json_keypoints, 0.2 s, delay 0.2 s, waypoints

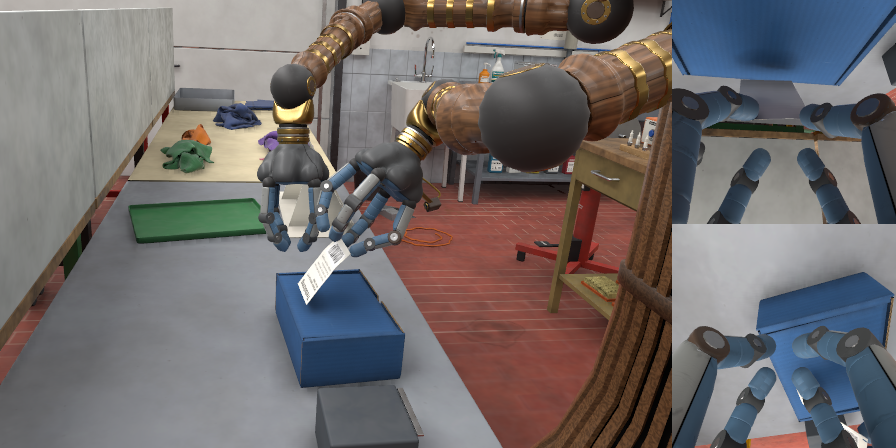R 696 -91 150, -2 21 -98, -59 79 18, 30, tips 0 -25 179, 25 0 178, 0 25 179, -25 0 179. L 627 36 208, 61 21 -76, -72 54 -43, 48, tips 0 34 178, 45 0 179, 0 -33 178, -33 0 178. Base. Camera 782 987 558, -14 -93 -33, -99 13 6
{"right": {"points": [698.5, -115.8, 267.4, 710.5, -110.3, 145.5, 681.0, -70.8, 154.7], "thumb": [0.0, -24.6, 178.9], "index": [24.6, 0.1, 178.5], "middle": [-0.1, 25.1, 179.0], "ring": [-25.1, 0.0, 178.9]}, "left": {"points": [553.1, 10.6, 299.3, 602.0, 54.2, 193.2, 651.1, 17.8, 222.5], "thumb": [0.0, 34.0, 178.2], "index": [44.8, -0.2, 178.6], "middle": [0.0, -33.4, 178.0], "ring": [-33.1, -0.1, 178.1]}, "base": [0.0, 0.0, 0.000]}

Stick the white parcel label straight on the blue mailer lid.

{"right": {"points": [698.6, -116.1, 267.2, 710.6, -110.6, 145.4, 681.2, -71.2, 154.5], "thumb": [0.0, -24.8, 179.6], "index": [24.2, 0.1, 178.6], "middle": [-0.1, 25.1, 178.5], "ring": [-24.7, 0.0, 179.7]}, "left": {"points": [552.2, 5.2, 290.2, 601.4, 53.5, 186.4, 650.4, 15.9, 214.1], "thumb": [0.0, 33.4, 177.3], "index": [44.8, -0.2, 178.5], "middle": [0.0, -33.1, 178.1], "ring": [-32.7, -0.1, 177.9]}, "base": [-0.3, 0.6, 0.000]}
